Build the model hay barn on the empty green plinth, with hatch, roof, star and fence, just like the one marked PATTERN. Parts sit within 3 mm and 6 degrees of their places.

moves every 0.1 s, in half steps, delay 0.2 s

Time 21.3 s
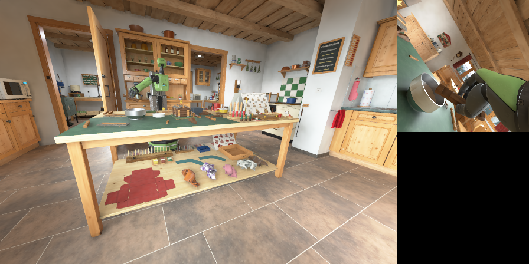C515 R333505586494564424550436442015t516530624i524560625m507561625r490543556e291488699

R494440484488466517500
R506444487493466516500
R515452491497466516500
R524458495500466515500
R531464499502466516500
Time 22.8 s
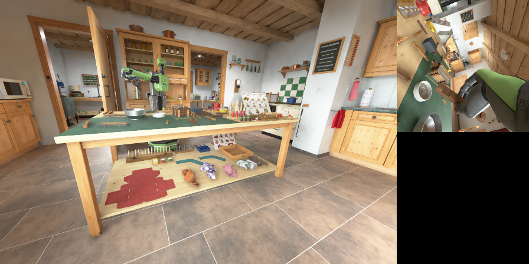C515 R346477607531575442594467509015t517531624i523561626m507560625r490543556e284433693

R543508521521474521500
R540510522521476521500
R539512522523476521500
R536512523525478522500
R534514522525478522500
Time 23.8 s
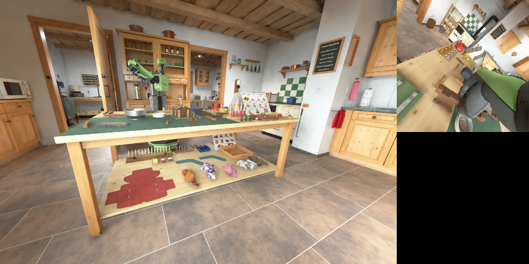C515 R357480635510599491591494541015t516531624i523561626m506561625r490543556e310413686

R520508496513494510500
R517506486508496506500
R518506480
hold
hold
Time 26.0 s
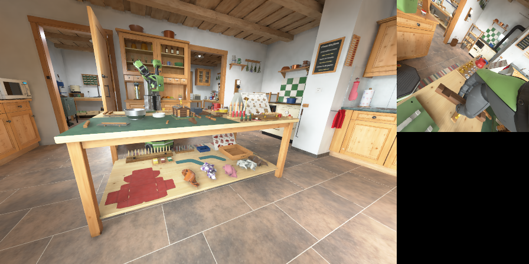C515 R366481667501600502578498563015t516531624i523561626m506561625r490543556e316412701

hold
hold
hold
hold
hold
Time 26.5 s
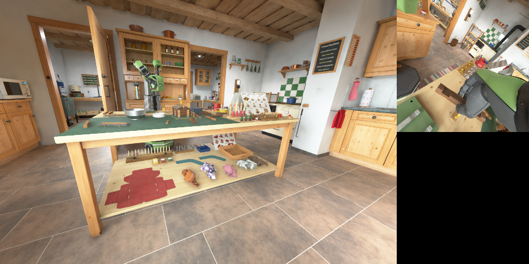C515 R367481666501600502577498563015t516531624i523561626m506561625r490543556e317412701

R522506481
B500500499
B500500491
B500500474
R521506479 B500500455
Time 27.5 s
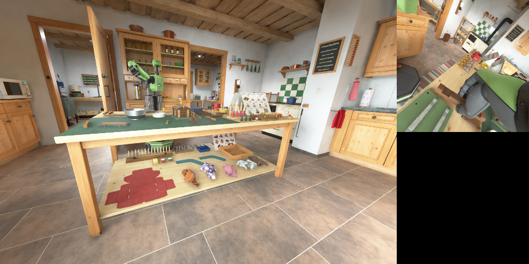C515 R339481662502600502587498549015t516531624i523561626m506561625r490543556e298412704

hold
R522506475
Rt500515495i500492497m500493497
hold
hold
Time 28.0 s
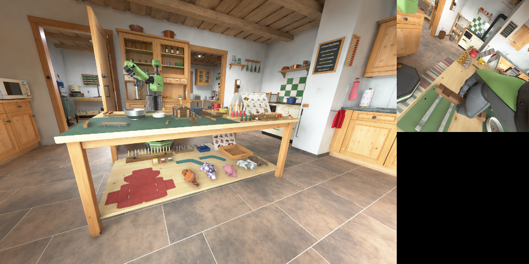C515 R330481662502600501590498543015t515531624i524561626m506561625r490543556e288412707

hold
hold
R518510475
R518516475e497508503
R518528475t502516495i498494498e497520503
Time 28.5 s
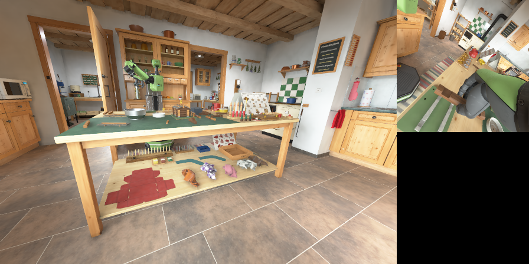C515 R330481662502600501590498543015t515530624i525560625m507561625r490543556e288412707

R518538475e497530503
R518546475e497536503
R516554474e496542500
R516558474e496544500
R518556475e496544500
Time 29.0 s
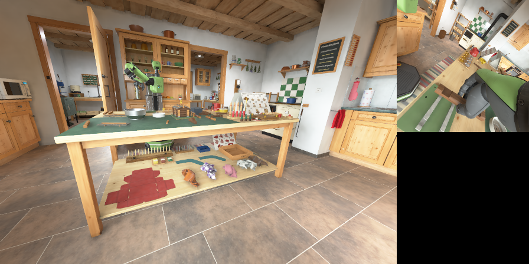C515 R330491662502600501590498543015t515531624i524561625m507561625r490543556e288420707

R518552475e497542503
R518552475e497542503
R518550475e497542503
R517552477e497542503
R515550476e497542503
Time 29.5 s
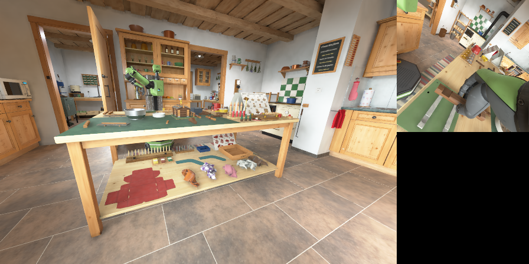C515 R330503662501600501590498543015t515531624i524561625m507561625r490543556e288433707

R515552476t503515496i499493498m499492497e495542502
R515548476e497540503
R517548477e497540503
R517552477e497542503
R517552477e497542503
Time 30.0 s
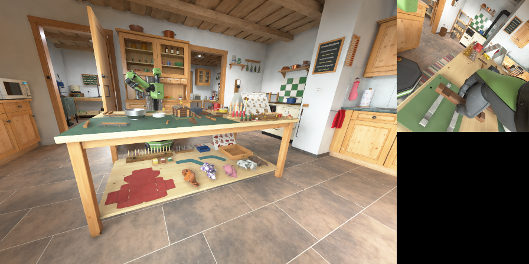C515 R330514662502600501590498543015t516531624i524561626m506560625r490543556e288442707

R515552476e497542503
R515550476e497542503
R514552478e497544503
R516552479t500515495i499492498e497544503
R514548478e497542503
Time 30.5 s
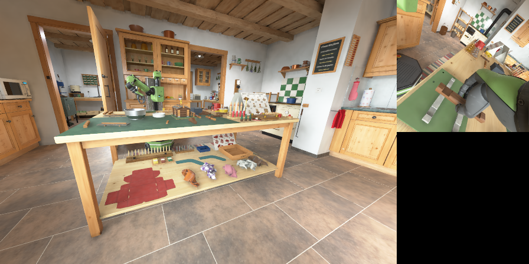C515 R330526661501600501590498543015t517531624i524561626m506560625r490543556e288454707

R514542478e497538503
R514532478e496530505
R516522479e497516503
hold
hold
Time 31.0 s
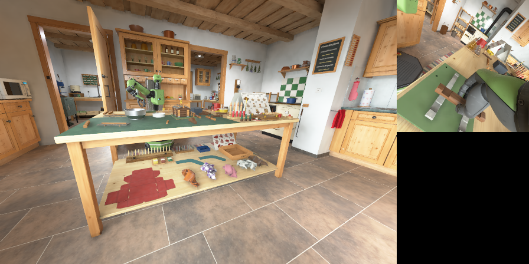C515 R330535661502600502590498543015t516531624i524561626m506561625r490543556e288465707

R513506480
hold
hold
R506500476503502499500
R497498472
R490514469503502499500
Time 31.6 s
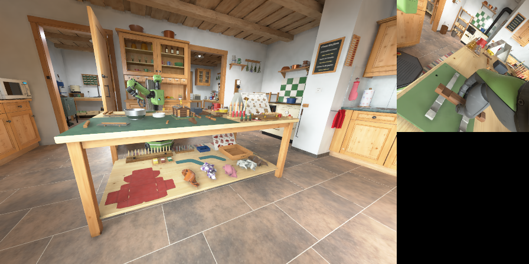C515 R330535661502600502590498543015t516531624i524561626m506561625r490543556e288466707

R487534470502502501500
R495542472
R506536476
R512524479
hold
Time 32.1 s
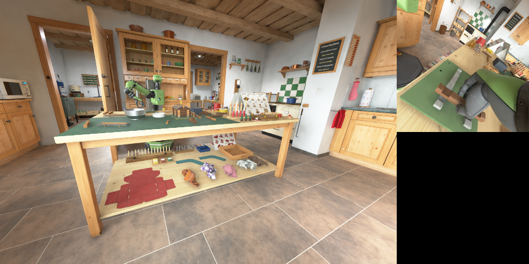C515 R325541659502600503591497541015t516530624i524561626m506560625r490543556e286470706

R512508477500502500500
hold
hold
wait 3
R515518476499500502500
R516526474498500505500
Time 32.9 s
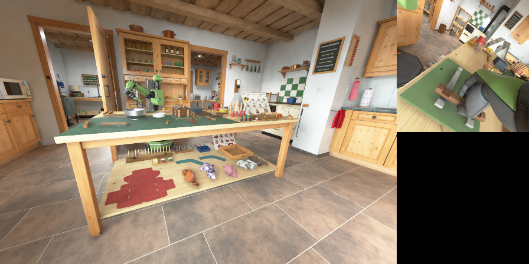C515 R325541659502600503591497541015t516530624i524561626m506561625r490543556e286470706

R515528476
R514522478499500502500
R512518479
R512516479
R512516477500500500500
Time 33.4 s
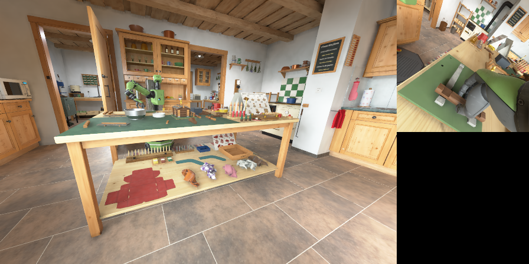C515 R325545659499600501591500541015t516530624i524560626m506560625r490543556e288471705

hold
hold
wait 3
Rt500508498i499496498m500496498
Rt499500500i500499500m500499500
Rt500499500i500502500m500502500
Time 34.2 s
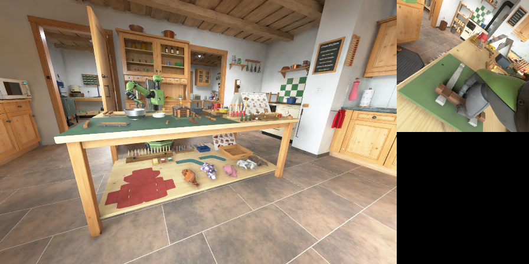C515 R325546659499600501591501540015t516530624i524561626m506560625r490543556e288471705

Rt500498500i500503500m500503500
Rt500497500i500504500m500504500
Rt500493500i500509500m500508500r500499502
Rt499495500i500507500r500499505
Rt499498500r500499505
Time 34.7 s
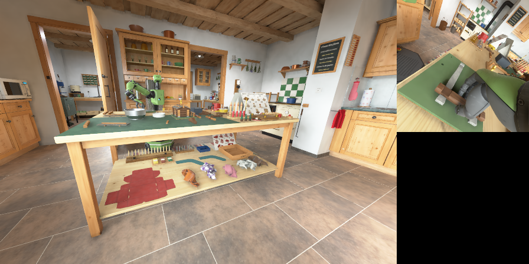C515 R325546658499600501591501540021t516528624i524564626m506564625r490543556e288471705

Rr500499505
Rr500499505
R512502479r500498504
R512494477r500499503
R515476476502500501500
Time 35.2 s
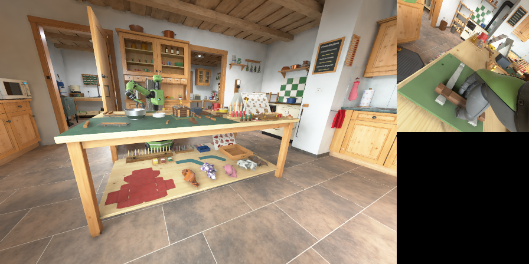C515 R325546659499600501591501540032t515523624i524571626m506570625r490541564e288471705

R515458476503500499500
R512454477503500499500
R512464479503500499500
R512478479
hold
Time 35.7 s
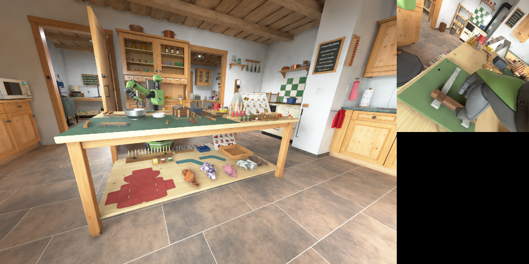C515 R326537658500600502591500540032t515523624i524571626m506570625r490540566e288468706

hold
hold
R517504477500504500500t500492500i499508500m500508500
R522500475499510502500t500491500i499509500m500509500
R527492468500518504500
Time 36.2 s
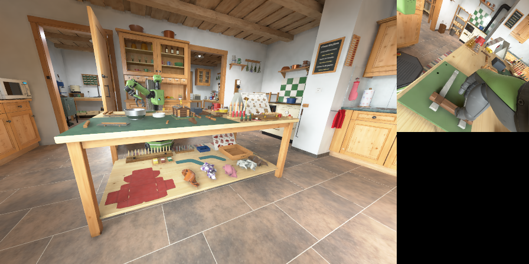C515 R326534658500600503592499540033t515523624i524571626m506571625r490540566e289467706

R529486460500524504500
R531480455500532504500
R532474453501536503500
R535472452501538503500
R536470450502538501500
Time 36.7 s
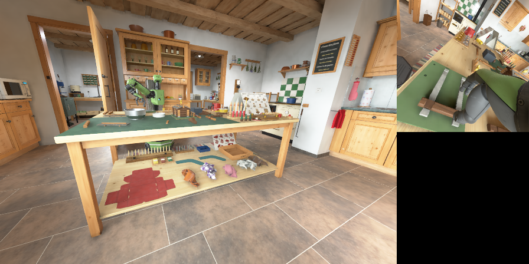C515 R330529653497600503599503517050t515515624i523580626m506579625r490540566e290464707

R536468450501538498500
R533466451502538496500
R533464451502538496500
R535464452501538494500
R534466454501534494500
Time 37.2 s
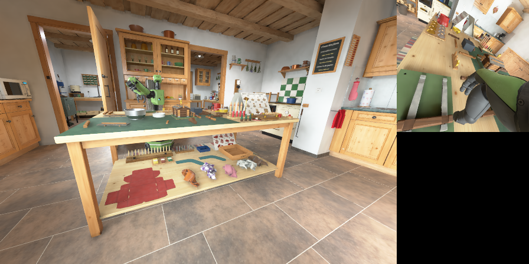C515 R336520647499600505599502485050t515515624i523580626m506579625r490540566e292461709

R530472458501528494500
R525478463501520494500
R520488470500512496500
R516496474501506498500
hold
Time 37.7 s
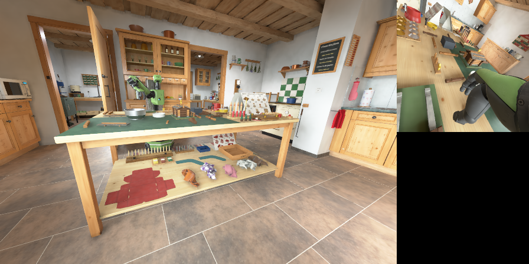C515 R341511641506600505592497460050t515515624i523580626m506579625r490540566e294457711

hold
hold
B500500505
B500500519
B500500538
R516502479 B500500552
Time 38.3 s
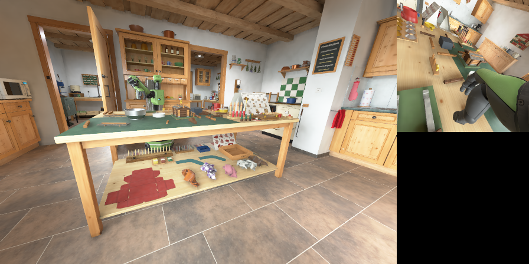C515 R344511641506600505592497461050t515515624i523580626m506579625r490540566e296457710

R517502481 B500500556
B500500548
B500500531
R512504479 B501500514
B504500510
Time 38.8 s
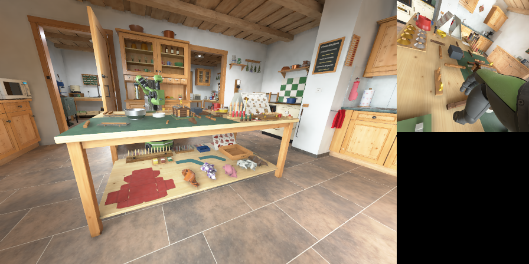C515 R375511647505600506597497477050t515515624i523580626m506579625r490540566e315457706

B510500519
B516500534
R522504481 B522501547
R521504483 B526501558
B530502566
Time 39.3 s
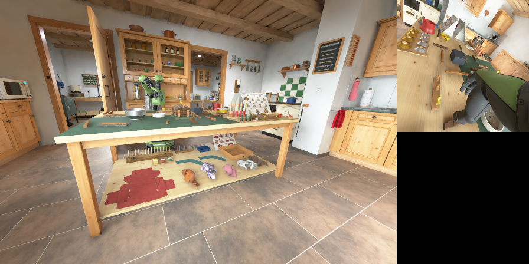C515 R391511647505600506599497484050t515515624i523580626m506579625r490540566e325457703

R522504486 B533502573
B536502578
B537502579
B537502580
B536502579
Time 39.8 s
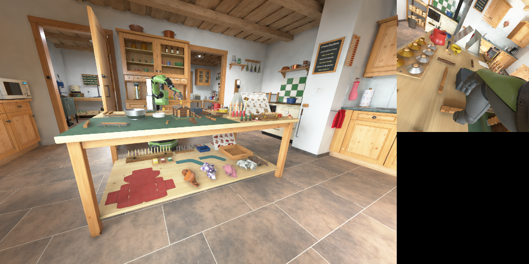C515 R448511661503600507600497509050t515515624i523580626m506579625r490540566e367457698

B534502577
B529502567
B525501557
R501504498 B521501546
B516501535
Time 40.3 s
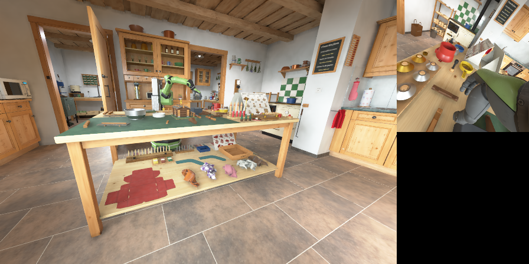C515 R504511688501600508594497535050t515515624i523580626m506579625r490540566e414456703

B510500522
R496498500
R495500496
hold
hold
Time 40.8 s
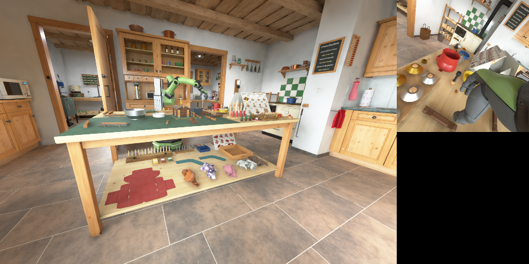C515 R520511700500600508590497543050t515515624i523580626m506579625r490540566e433457709

hold
hold
hold
R500508500
R500520500e499516502
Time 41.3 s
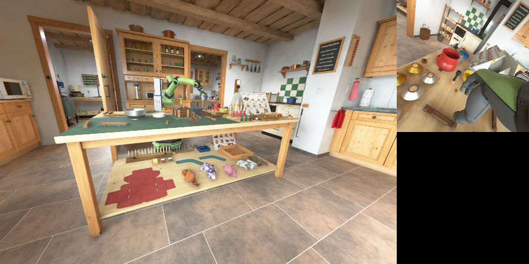C515 R520511699500600508590497543050t515515624i523580626m506579625r490540566e433457709

R500532500e501528503
R501532498e501530503
R500518500e501514503
R499506502
hold
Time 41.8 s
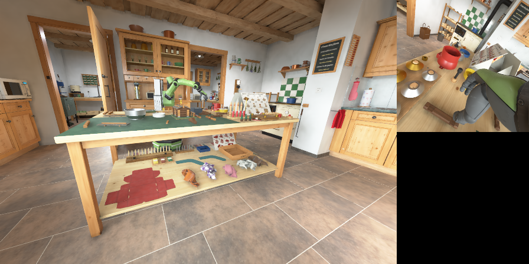C515 R520517699500600508590497543050t515515624i523580626m506579625r490540566e433461708

hold
hold
R503516503
R506532507
R507554508497502501500
R505570504
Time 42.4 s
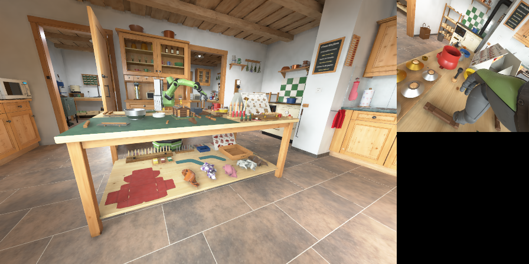C515 R520517699500600508590497543050t515515624i523580626m506579625r490540566e433462708

R501580503497502501500
R498576504496502498500
R498560504
R498538504498500499500
R501520503
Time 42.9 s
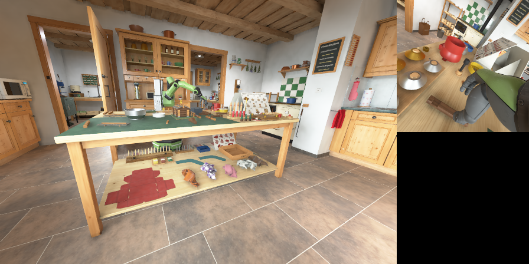C515 R520536701500600505591498542050t515515624i523580626m506579625r490540566e434467706

R502508501
hold
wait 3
R502502496
R501500494
hold
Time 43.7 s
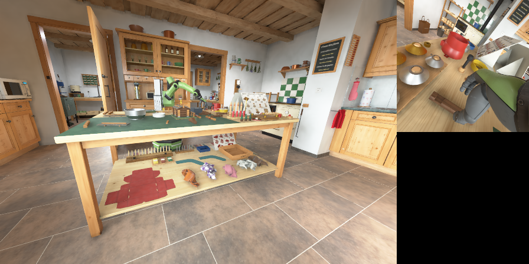C515 R520539701500600505591498541050t515515624i523580626m506579625r490540566e434468706

hold
hold
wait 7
R498518504t500506500i500495500m500495500
R497532507
R499544506497502501500i500494500m500495500
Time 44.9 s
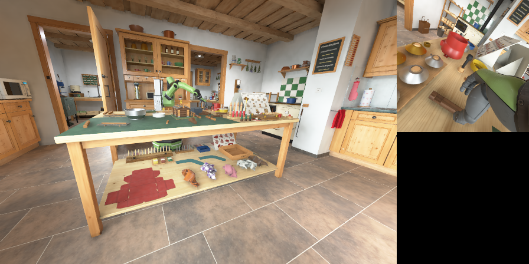C515 R519539701500600505591498542050t515515624i523580626m506579625r490540566e434468705

R501548503496502500500t500501500i500498500m500499500
R501544503496502500500t500505499i500496499m500497499r500500499
R502532501496502500500t500502500i500498500m500497500r500499500
R502518501t500504499i500497499m500497499r500500499
Rt500500501i501500500m500499500r500500501
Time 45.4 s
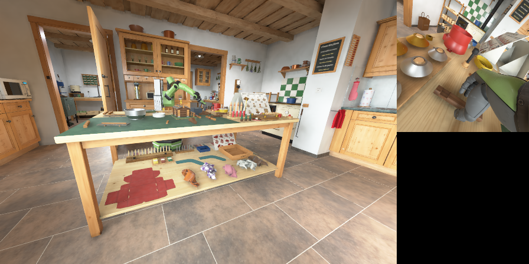C515 R519548702500600502591499540038t515521624i523573626m506574625r490540566e435470705

Rt500499500
Rt500502501i500497501m500497501
Rt500505500i500496500m500496500
Ri500495500m500495500
Rt500506500i500494500m500495500
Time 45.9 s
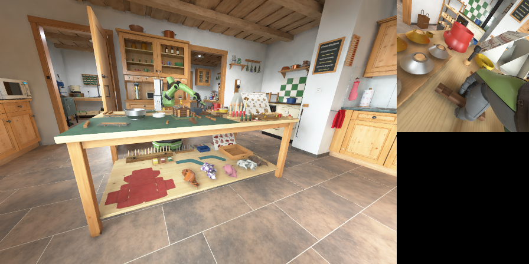C515 R519550702500600501592500540031t515524625i524570626m506570625r490540566e435471705

Rt500505500i500495500m500496500
Rt500504500i500494500m500495500
Rt500505500i500494500m500495500
Rt500500499i500499500m500498500
Rt500507498i499497499m500499499r500500499
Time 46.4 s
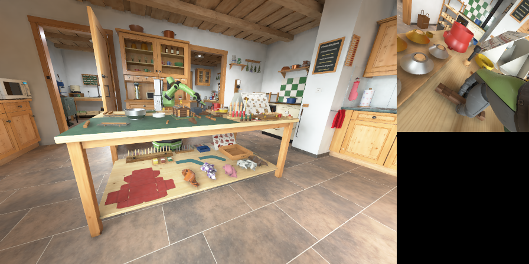C515 R519550702500600501592500540018t515530625i524562626m506562626r490540566e435470705

Rt501514496i499495498m500496498r500500497
Rt502518495i498492497m500494497
Rm500493497r500500497
Ri498491497m499492497r500500497
Ri499491497
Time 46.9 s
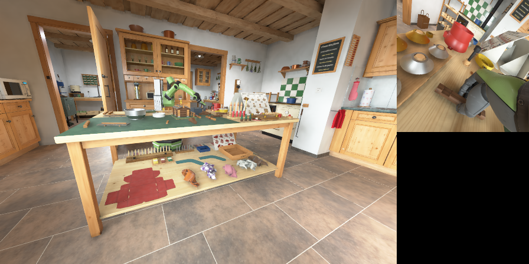C515 R519550702500600501592500540015t515532624i524562626m506562625r490540564e435470705

Rr500500497
hold
Rm500493497r500501497
R503498499
R503490499503500499500
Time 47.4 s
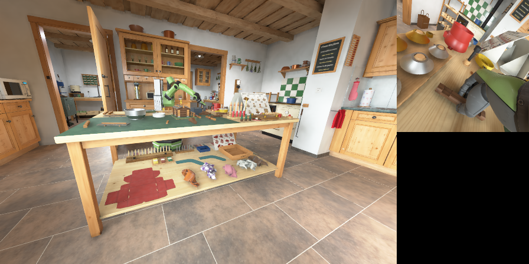C515 R519550702500600501592500540015t515532624i524562625m506562625r490540559e435471705

R501478498504500500500r500501498
R501464498508500501500
R500444500507496499500
R502422501505490494500
R498408504502484490500
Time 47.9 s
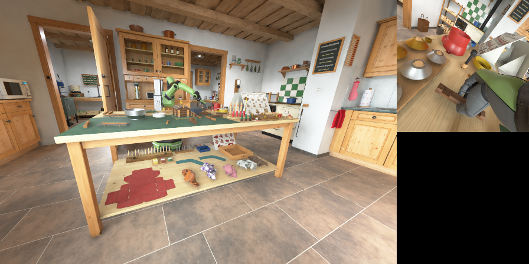C515 R519542702500600506591498541015t515532624i524561625m506562625r490542556e433468705

R494406508498476486500
R486422518495470487500
R475444526493466490500
R468466532495462498500
R466480537496462500500
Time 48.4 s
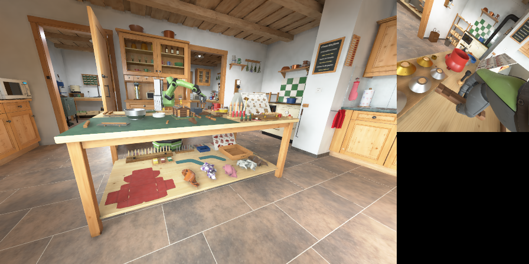C515 R517522704509600505581490558015t515532624i524561625m506562625r490542556e428463705

R463490538496462505500
R459496537498464505500
R458498536499464506500
R458498536499464508500
R459498532499464508500
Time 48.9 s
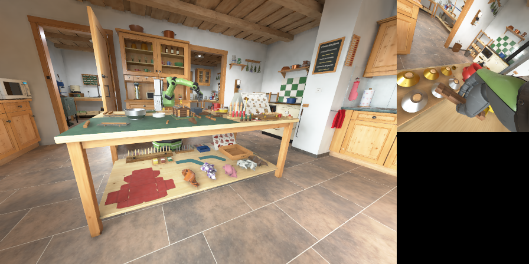C515 R506517715505600504555494584015t515532624i524561625m506562625r490542556e425458707

R464500527499468506500
R469500519500476504500
R479500513501484503500
R486500507501490503500
hold
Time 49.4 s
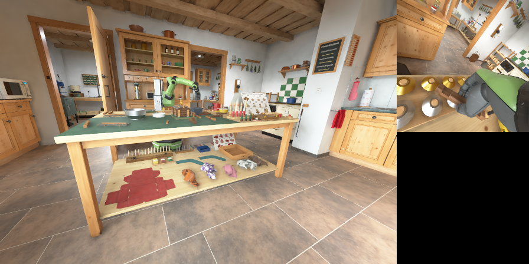C515 R498516721499600503532497595015t515532624i524561625m506562625r490542556e425456709

hold
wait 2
B500500499
B500500498
B499500496
B497500490
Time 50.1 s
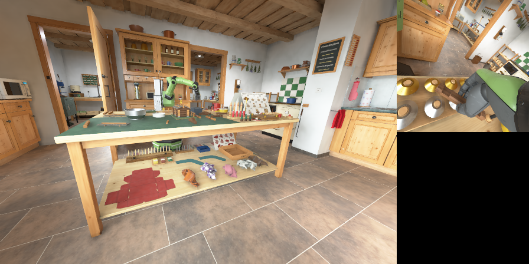C515 R497516721499600503531497595015t515532624i524561625m506562625r490542556e425456709

B495500480
B491500468
R499502497 B488500457
B485501447
B483501438
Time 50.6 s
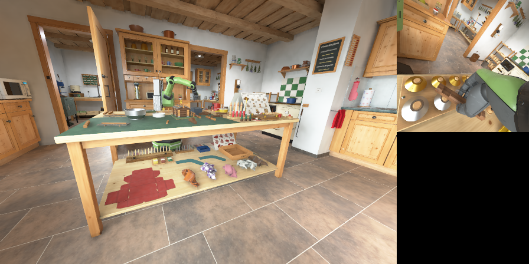C515 R486516711499600504538497592015t515532624i524561625m506562625r490542556e413456705

R498502499 B480501431
B479502425
R498500499 B477502419
B476502417
B476502416
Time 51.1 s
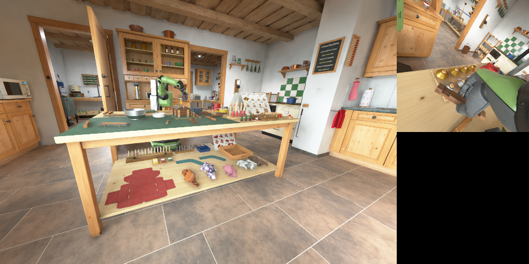C515 R448516687500600504560497580015t515532624i524561625m506562625r490542556e376456699

R512502497 B475502414
B477502417
R527506488502500501500 B478502421
B479502425
B480502432
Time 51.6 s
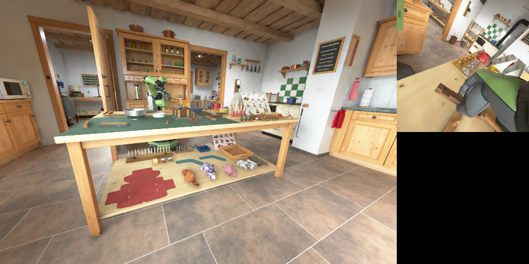C515 R400517673501600504579497561015t515532624i524561625m506562625r490542556e340456701

R525500489 B482502441
B485502451
B488501461
R522500486 B491501471
B494501482
